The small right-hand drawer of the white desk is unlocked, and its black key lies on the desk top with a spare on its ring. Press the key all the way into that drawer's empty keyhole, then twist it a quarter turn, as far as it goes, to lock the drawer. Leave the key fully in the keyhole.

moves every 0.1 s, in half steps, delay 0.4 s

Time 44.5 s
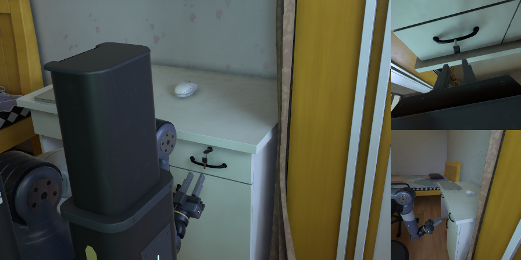C524 R495674550540451577413507549029e469619500

hold
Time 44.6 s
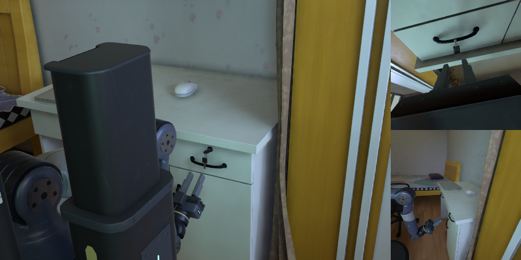C524 R495674550540451578413507549029e469619500

done
